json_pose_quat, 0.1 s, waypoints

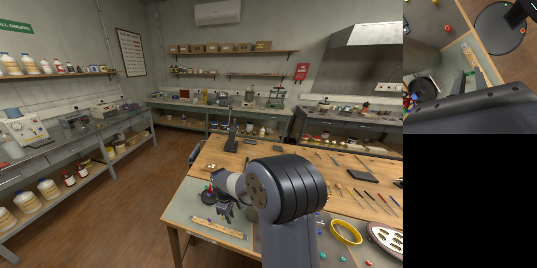R 423 127 84, -9 -28 -96, -94 34 -1, 23. Base. Camera 30 175 709, 87 20 -46, 23 -97 0
{"arm": {"position": [0.423, 0.127, 0.084], "rotation": [0.120, 0.565, -0.811, 0.090], "gripper": 0.023}, "base": [0.000, 0.000, 0.000]}

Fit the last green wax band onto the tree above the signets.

{"arm": {"position": [0.483, 0.169, 0.115], "rotation": [0.008, 0.516, -0.856, 0.019], "gripper": 0.019}}
